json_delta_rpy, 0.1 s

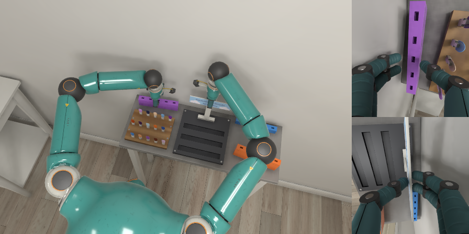R 596 -125 189, 11 1 -99, 99 11 11, 5, tips 0 -12 145, 12 10 146, -12 10 146. L 589 114 87, 24 4 -97, -95 -17 -25, 30, tips 0 24 146, 12 -23 147, -12 -23 147. Base. Camera -31 -174 1198, 44 14 -89, 34 -94 2

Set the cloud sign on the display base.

{"right": {"position": {"x": -5.8, "y": -4.3, "z": 12.0}, "rotation": {"roll": -0.1, "pitch": -0.2, "yaw": 0.0}, "grip": 0.13, "thumb": {"thumb_x": 0.0, "thumb_y": -5.0, "thumb_z": 0.0}, "index": {"index_x": 0.0, "index_y": 4.9, "index_z": 0.0}, "middle": {"middle_x": 0.0, "middle_y": 4.9, "middle_z": 0.0}}}
